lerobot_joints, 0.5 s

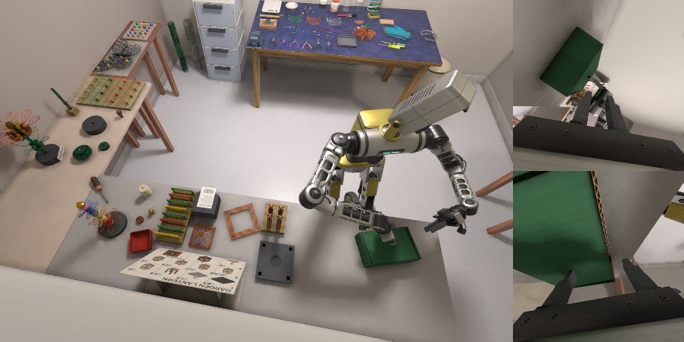R joints 92 39 -103 110 -80 45 -26, 412 -14 86, 4 58 -82, -100 0 -5, 84. L joints 3 46 -7 115 112 -51 49, 422 146 132, 36 -92 -16, 38 -1 93, 26. Torso joints 356. Base. Camera 686 -630 1232, -50 2 -86, 8 100 -2
{"right_j1.pos": 92.0, "right_j2.pos": 39.0, "right_j3.pos": -102.6, "right_j4.pos": 110.0, "right_j5.pos": -80.3, "right_j6.pos": 45.0, "right_j7.pos": -25.7, "right_grip.pos": 77, "left_j1.pos": 3.4, "left_j2.pos": 45.7, "left_j3.pos": -6.9, "left_j4.pos": 114.8, "left_j5.pos": 112.3, "left_j6.pos": -51.4, "left_j7.pos": 48.7, "left_grip.pos": 23, "t1.pos": 355.6, "forward.pos": 0.0, "left.pos": 0.0, "turn_left.pos": 0.0}

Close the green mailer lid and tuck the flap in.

{"right_j1.pos": 98.4, "right_j2.pos": 43.0, "right_j3.pos": -100.8, "right_j4.pos": 113.8, "right_j5.pos": -79.9, "right_j6.pos": 49.5, "right_j7.pos": -24.2, "right_grip.pos": 77, "left_j1.pos": 4.2, "left_j2.pos": 49.3, "left_j3.pos": -8.2, "left_j4.pos": 117.4, "left_j5.pos": 109.5, "left_j6.pos": -48.3, "left_j7.pos": 58.9, "left_grip.pos": 23, "t1.pos": 358.4, "forward.pos": 0.0, "left.pos": 0.0, "turn_left.pos": 0.0}
